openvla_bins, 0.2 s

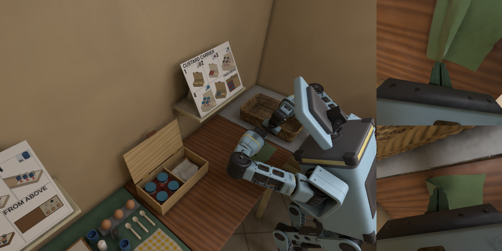R 507 69 1585, -20 62 76, 72 62 -31, 2. L 348 178 1455, -20 62 76, 73 61 -31, 2. Base. Camera 1141, 0 -76 -65

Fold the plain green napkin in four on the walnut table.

135 136 127 131 125 131 0 135 136 128 131 126 131 0 128 128 128
